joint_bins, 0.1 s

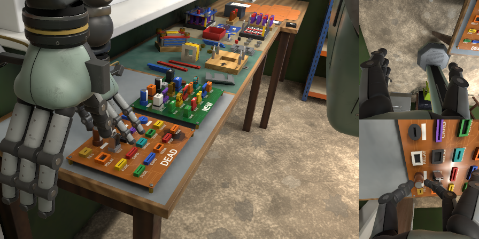R joints 96 9 -113 80 -68 9 -16, 562 -26 47, 1 0 -100, -100 3 -1, 20, tips 0 -20 145, 23 102 130, 0 18 147, -23 102 129. L joints 136 55 -125 133 -76 21 -107, 399 270 216, 0 0 -100, 0 -100 0, 126, tips 0 76 145, 23 -74 147, 0 -74 147, -23 -74 147. Torso joints 654. Base. Camera 179 535 471, 27 -82 -51, -93 -36 8

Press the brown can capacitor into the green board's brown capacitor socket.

128 128 128 128 128 128 128 8 128 126 127 128 128 128 128 130 127 128 128 128 128 128 128 128 128 128 128 255 128 128 128 128 128 128 128 128 128 128 128 128 128 128 128 128
